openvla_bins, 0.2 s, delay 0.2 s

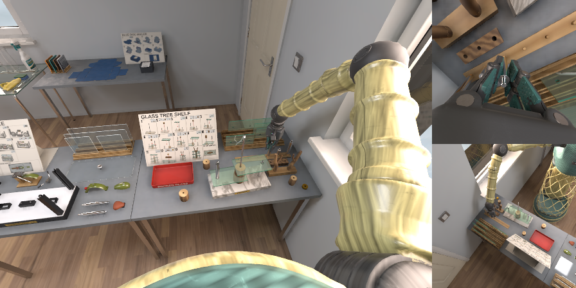R 314 14 1130, 0 71 71, -79 -43 43, 14. Base. Head -23 45. Camera 894, 0 -71 -71

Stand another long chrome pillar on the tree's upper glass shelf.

128 120 121 128 128 128 0 128 128 128 128 128
